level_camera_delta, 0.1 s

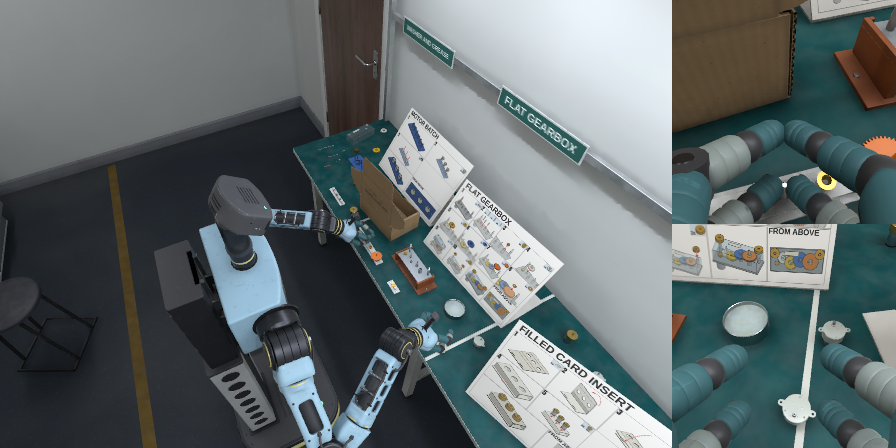R 253 1104 519, 65 60 46, 57 0 -82, 39, tips 19 -28 131, 19 28 131, -19 28 131, -19 -28 131. L 72 1212 956, 80 59 14, 17 0 -99, 0, tips 19 7 131, 19 -7 131, -19 -8 132, -19 9 131. Base. Camera 1259, -3 76 64, 100 4 0

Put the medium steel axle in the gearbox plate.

R500500500500500500501i500500500m500500500r500500500 L499484499500500500501t500499500i500503499m500504499r500496499 B500500500
